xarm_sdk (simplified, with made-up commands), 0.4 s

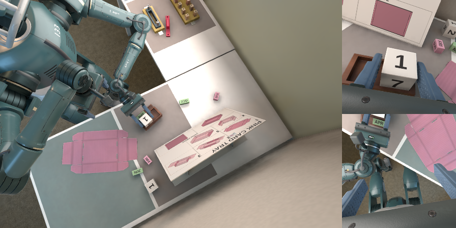R 333 -115 323, 0 0 -100, 0 -100 0, 110. L 472 -79 62, 81 -43 -39, -47 -88 -1, 55. Base. Camera 645 -261 1038, -7 25 -97, 95 32 1
right.set_servo_cartesian([333.3, -115.0, 323.2, -180.0, 0.0, 0.0])
right.set_gripper_position(850)
left.set_servo_cartesian([472.1, -79.3, 61.6, -178.7, -66.7, -29.5])
left.set_gripper_position(426)
base.move(0.0, 0.0, 0.0)

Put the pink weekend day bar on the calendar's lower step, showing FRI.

right.set_servo_cartesian([344.5, -127.3, 308.1, -175.0, 3.6, -10.5])
right.set_gripper_position(454)
left.set_servo_cartesian([451.7, -68.4, 94.4, -179.6, -66.4, -28.7])
base.move(0.1, 0.0, 0.0)
